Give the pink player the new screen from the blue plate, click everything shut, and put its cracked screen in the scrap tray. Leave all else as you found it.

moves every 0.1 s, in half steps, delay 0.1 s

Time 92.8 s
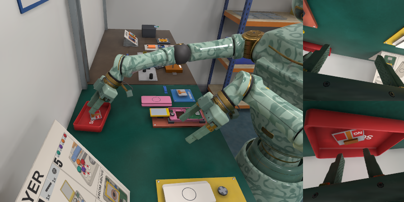C533 R449621415440576476537500407038e539584474 L533609375430571495507499400092e602571312

R500466500 Le501494498
R500484500
R502494501
hold
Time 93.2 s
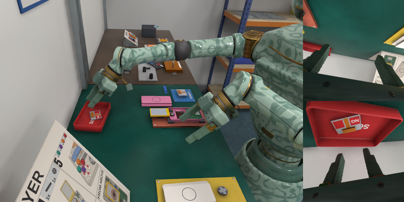C533 R449616415440576477537500407038e538580474 L533609375430571495507499400092e602570312

hold
R520498510500502496500
R542500523502502492500
R570500539503504486500
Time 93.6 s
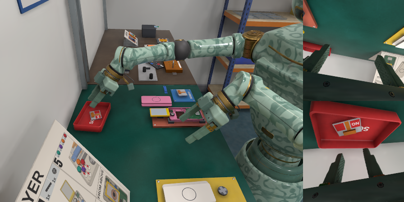C533 R452616416441578477536500407038e538580476 L533609375430571495507499400092e602570312

R593502547505506480500
R603504553507506477500
R607504554507506477500e517486579
R606502556505508476500
